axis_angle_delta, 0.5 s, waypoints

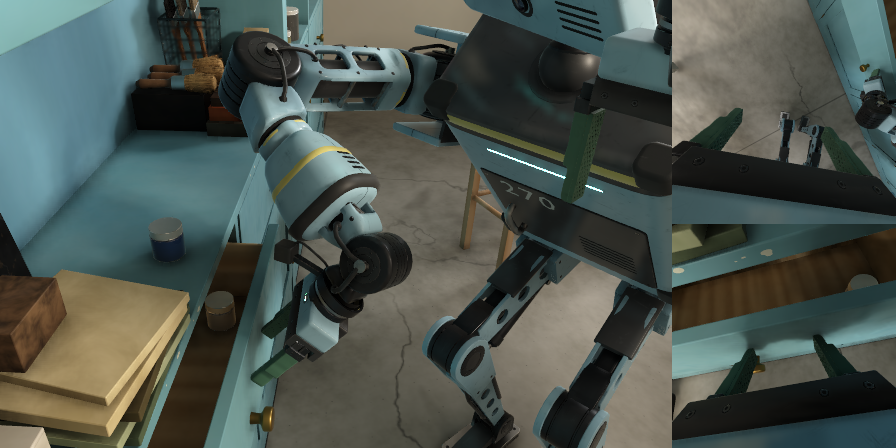R 567 -154 94, 48 -48 -74, -70 -71 1, 79. L 469 217 435, 0 0 -100, 0 -100 0, 110. Camera 886 331 645, -58 -63 -52, -74 67 1

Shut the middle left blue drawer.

right position: 4.5 -4.6 0.0; rotation: -0.44 -0.45 0.77 0.3; gripper: 7.8
left position: 0.0 0.0 -0.1; rotation: 0.25 0.93 -0.26 0.1
